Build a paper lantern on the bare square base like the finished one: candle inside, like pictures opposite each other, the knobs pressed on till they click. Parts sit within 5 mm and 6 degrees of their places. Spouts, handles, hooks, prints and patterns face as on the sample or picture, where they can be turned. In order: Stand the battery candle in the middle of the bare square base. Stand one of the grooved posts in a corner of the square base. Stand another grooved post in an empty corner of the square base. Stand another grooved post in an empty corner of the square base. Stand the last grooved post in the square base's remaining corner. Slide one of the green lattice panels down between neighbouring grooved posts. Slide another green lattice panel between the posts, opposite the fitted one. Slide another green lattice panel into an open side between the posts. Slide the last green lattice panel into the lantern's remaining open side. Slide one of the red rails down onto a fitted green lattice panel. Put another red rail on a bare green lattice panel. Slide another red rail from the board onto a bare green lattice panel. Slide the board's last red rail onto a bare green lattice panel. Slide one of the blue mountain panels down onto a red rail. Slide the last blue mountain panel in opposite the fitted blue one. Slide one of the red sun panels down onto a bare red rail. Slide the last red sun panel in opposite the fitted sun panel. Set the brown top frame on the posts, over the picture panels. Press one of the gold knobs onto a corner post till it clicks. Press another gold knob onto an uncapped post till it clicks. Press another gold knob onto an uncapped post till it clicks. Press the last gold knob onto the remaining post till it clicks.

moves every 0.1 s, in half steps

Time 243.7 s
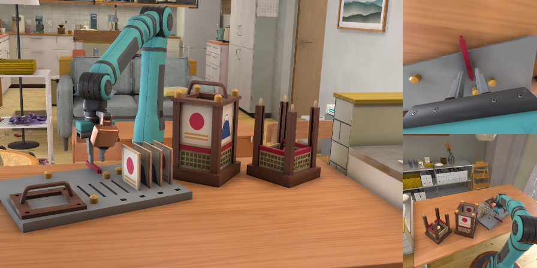C514 R423618625500600501584499554025

R500502502
hold
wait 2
R500510502
R500522500498500500500
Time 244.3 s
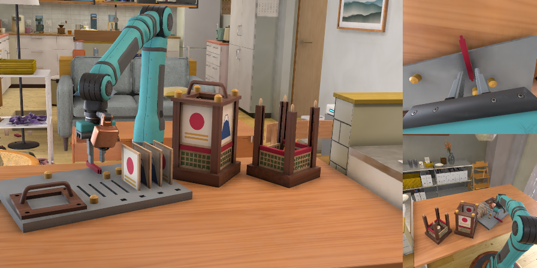C514 R423619625500600500584500554025

R500530500
R500528500
R500520502
hold
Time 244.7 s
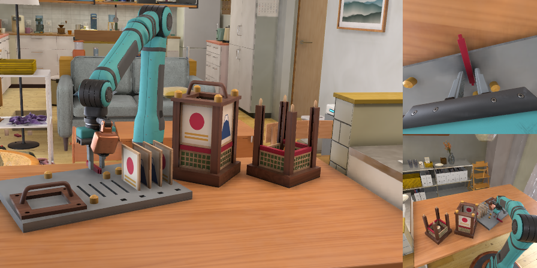C514 R423624625500600500584500554025

hold
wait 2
R500496502500500500476
hold
hold
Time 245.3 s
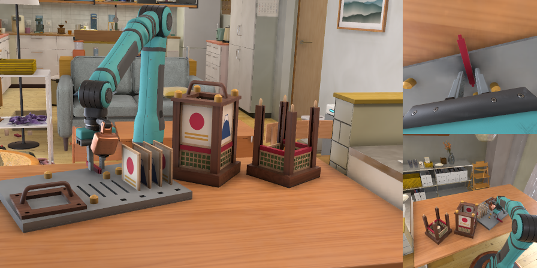C514 R423624625500600500584500554025

hold
hold
hold
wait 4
R502476502
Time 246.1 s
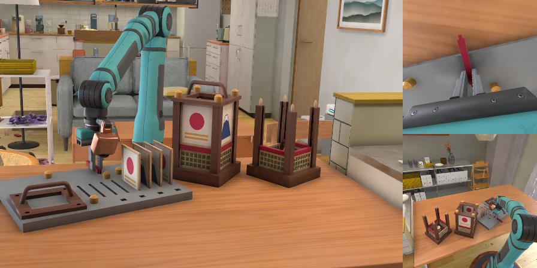C514 R423624625500600500584500554012

R502450502
R502414502
R502390502
R508370503500498500500
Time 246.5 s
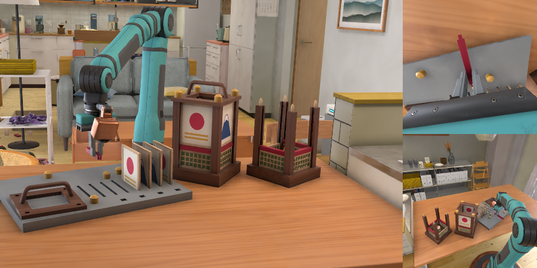C514 R423610625500600500584500554012

R515364507500494500500
R529364509500490500500
R544368514500484500500
R562376519500478500500
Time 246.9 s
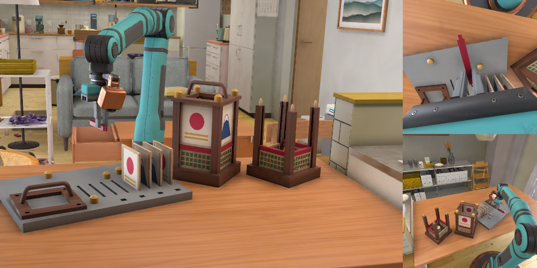C514 R429588626500600499580501560012

R575384523500474500500
R589394527500470498500
R599404529500466498500
R606414530500462498500
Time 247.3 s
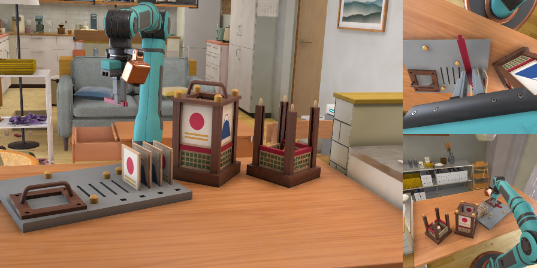C514 R443570630499600499568501573012

R610420531500460498500
R614424532502458498500
R616426534502458498500
R618428534500458498500
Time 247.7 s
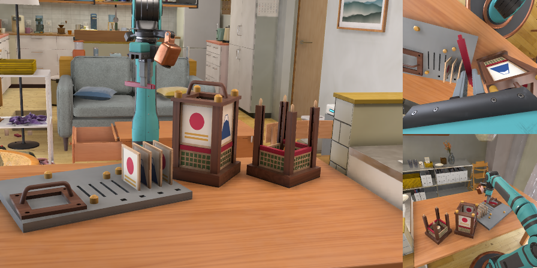C514 R462558635499600500549500587012

R620434535500458498500
R624440535500456498500
R626446536500456498500
R630454536502454498500
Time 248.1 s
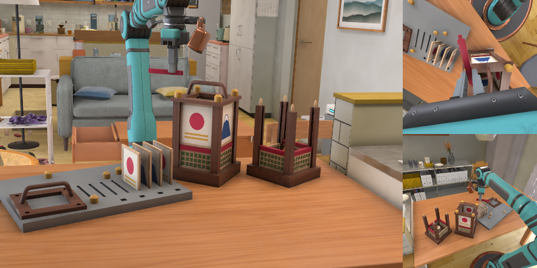C514 R483547641499600499526501597012

R632462537502454498500
R634472537502454498500
R636480537500452498500
R635490539500452498500
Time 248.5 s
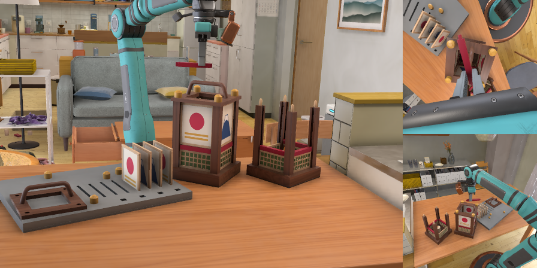C514 R505543647499600500499500600012

R635500539502452498500
R635510539502452498500
R636518537502452500500
R636526537502452500500
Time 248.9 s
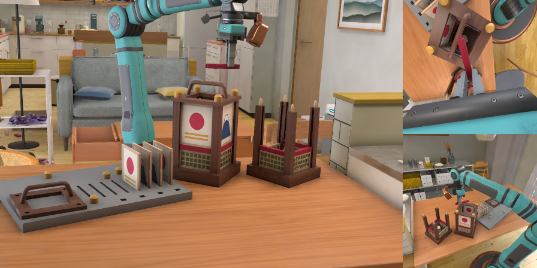C514 R527544653499600500472500596012

R636530537502452500500
R636532537502452498500
R633534539502454498500
R628538536500456498500
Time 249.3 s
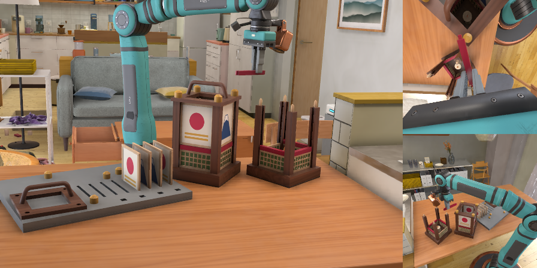C514 R550549659498600501447499585012

R620544533500458500500
R595556526500466500500
R568566520500476500500
R536566512500486498500
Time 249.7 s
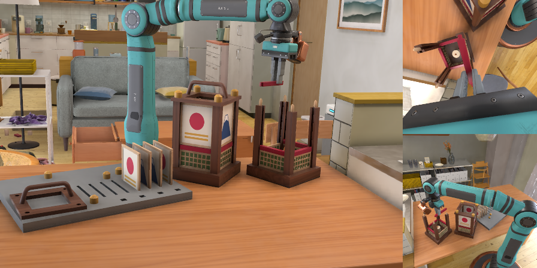C514 R565559663498600500432498574012

R515558507
R504538503
hold
hold
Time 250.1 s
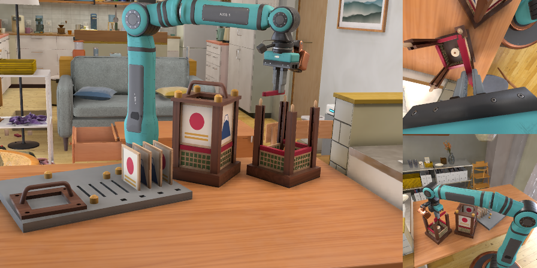C514 R567565663499600500431499572012

hold
R498498500
hold
hold
hold
R496498499
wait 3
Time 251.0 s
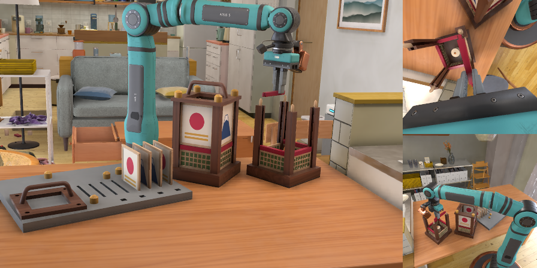C514 R566565663499600500431499572012

R496502501502500498500
R496508501503500496500
R496514501
R498520502
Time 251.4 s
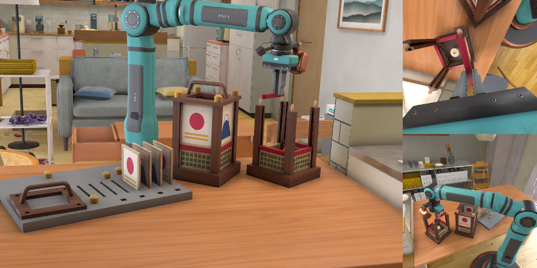C514 R566567663500600501431499572012

R498522502
R498522502
R498514502
hold
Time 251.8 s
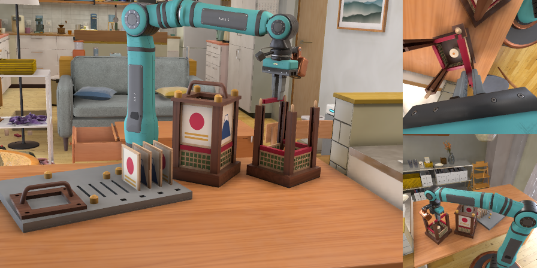C514 R566571663500600501431499572012

hold
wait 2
R498500500500500498500
R498500500499500496500
R498504500
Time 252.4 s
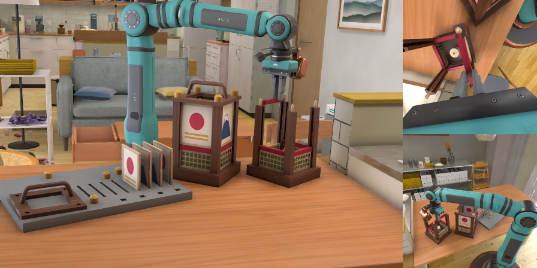C514 R566571663501600501431500572012

R498506502
R498508502
R498508502
hold
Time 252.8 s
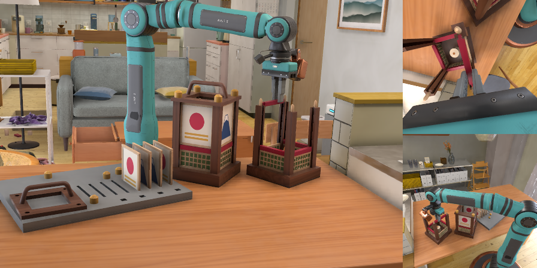C514 R566573663502600501431501572012

hold
hold
hold
R498520500500500500509
R498544500
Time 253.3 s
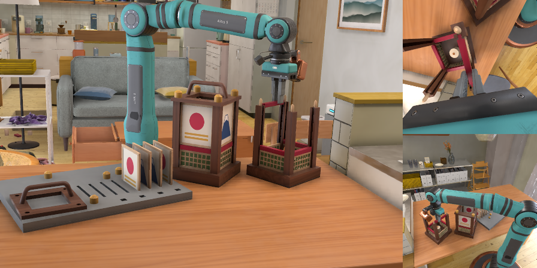C514 R566575663502600501431501572013

R498564500498498498500
R498568500495498495500
R498554500484500485500
R498536502475500478509
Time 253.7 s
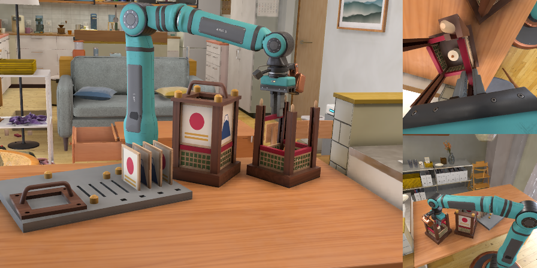C514 R567586662506600496431507572013

R498518502469500468500
R496512499467500466500
R498518500469500468500
R498534500474500473509
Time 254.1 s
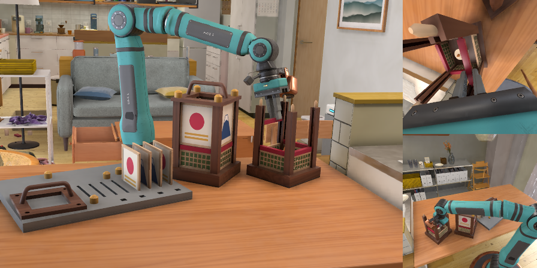C514 R566589662523595478434532568015

R500560500483500483500
R498578500491500490509
R498584500
R498576500500500500509
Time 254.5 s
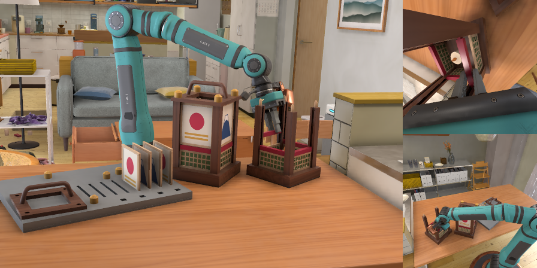C514 R566601662528592473436539566016

R498556502500500500500
R498538502
R498520502
hold
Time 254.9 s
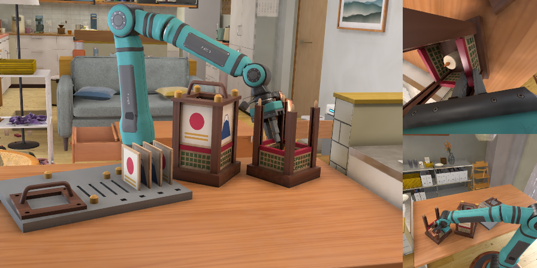C514 R566608662528592473436539566016

hold
hold
R498498502500500500510
R498498502500500500509
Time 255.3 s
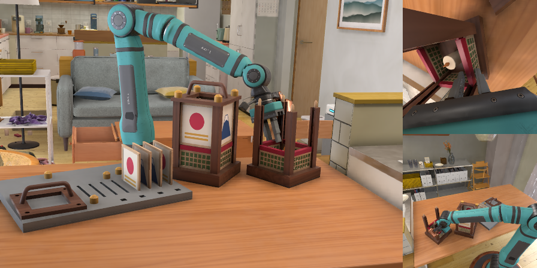C514 R566608662528592473436539566026

hold
hold
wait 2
R500474502
R500450502
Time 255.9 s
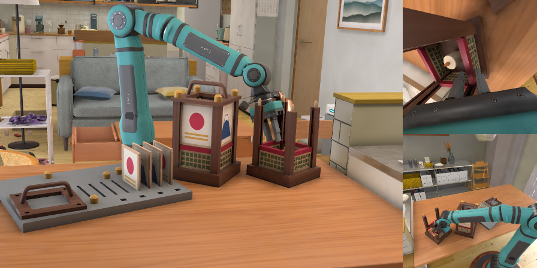C514 R566606662528592473436539566025

R498422502
R498410502
R498404502503500505500
R500408502510500510500
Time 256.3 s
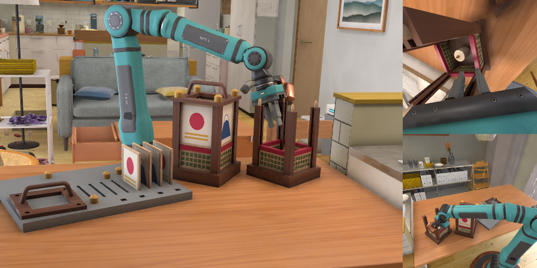C514 R566592662527593474436537567025

R500418502519500519500
R500430502526502525500
R500436502531500532500
R497434504533502532500
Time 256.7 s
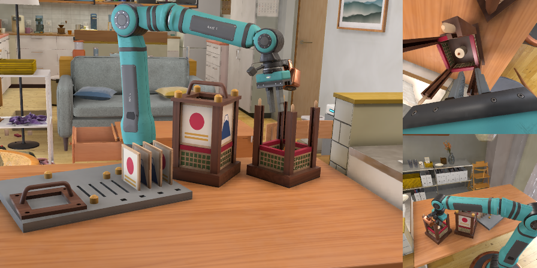C514 R566580662513598488432518571025

R494418499530504527500
R484404487521508520500
R462412463512520512500
R441432439507534507500
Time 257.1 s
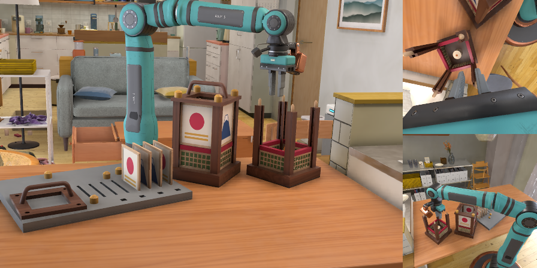C514 R563566659502600500436502577025

R425452418504544503500
R420462411500548502493
R418468409498548502500
R418470411498550502500
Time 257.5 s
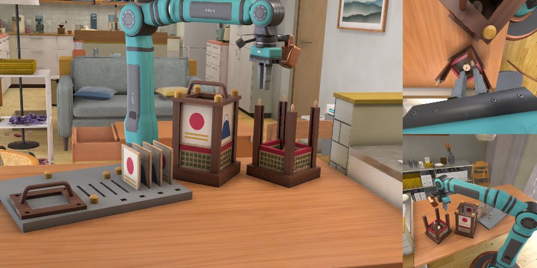C514 R550560645501600501459500591018

R418472411500550502500
R418472411500550502500
R418474411500548502500
R418478413498548502500
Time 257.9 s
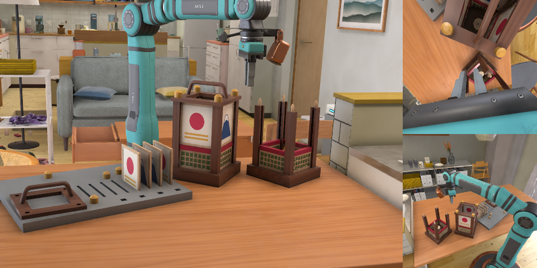C514 R537555630501600501486499599018

R415482418498548502500
R412488424498550502500
R411496430498550502500
R408504433498550502500
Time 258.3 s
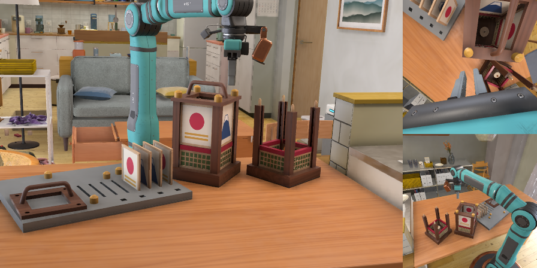C514 R523554617501600500515500599018

R407512439498548502500
R404522447500548502500
R400534456500548500500
R397546464500550500500
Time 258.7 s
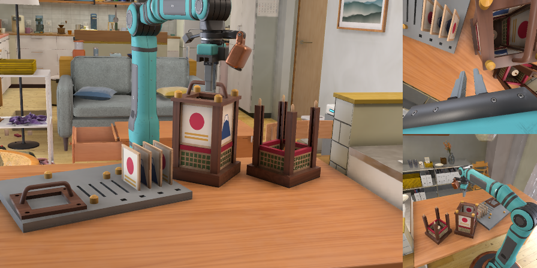C514 R507558608501600501542499591018

R393560476498548502500
R389572485498548502500
R389582495498546502500
R390588501500546502500
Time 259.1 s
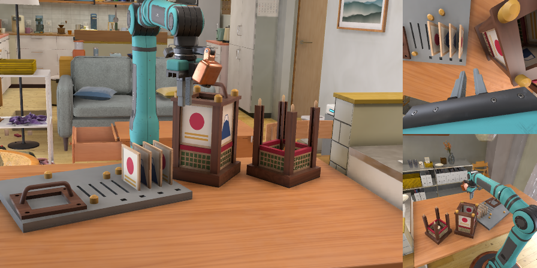C514 R488570605501600500565499576018

R392592504500544502500
R396592504500542502500
R412592505498536502500
R430588504498528502500
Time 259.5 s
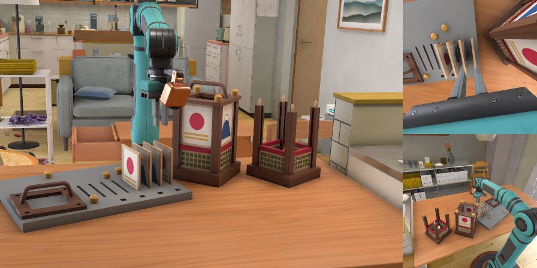C514 R472585606501600500581499559018

R457578505500518502500
R475562504
R489538502
R496518501
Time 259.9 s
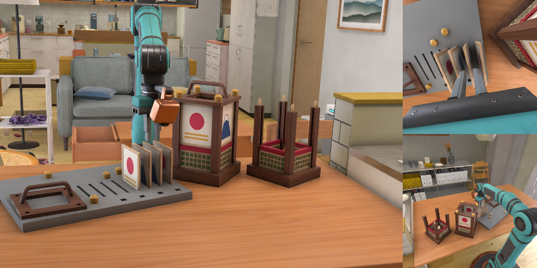C514 R468595606500600500584500554018

R500504502498500500500
hold
hold
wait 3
R501498504
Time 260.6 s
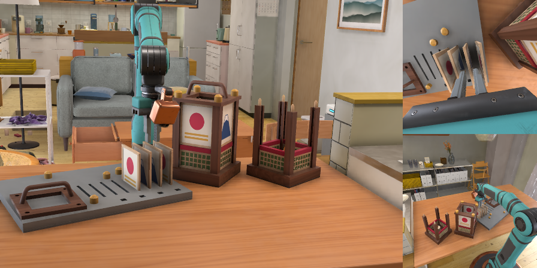C514 R468595606500600500584500554018

hold
hold
R500498502
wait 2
R500516502
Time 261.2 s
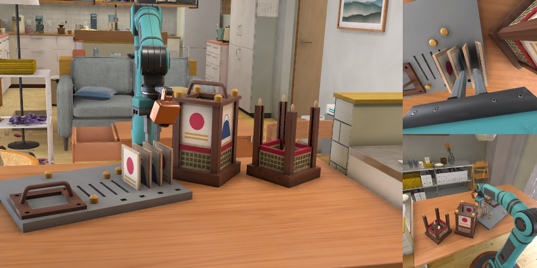C514 R468596606500600500584500554018

R498534502502500500500
R498546500
R498546500
R500530502
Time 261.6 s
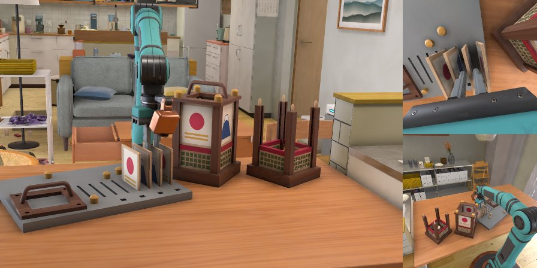C514 R468603606500600501584500554018

hold
hold
R500498502
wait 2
R500498502500500500493
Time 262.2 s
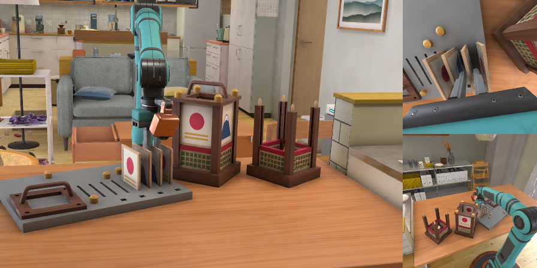C514 R468604606500600501584500554018

hold
hold
R500498502500500500496
hold
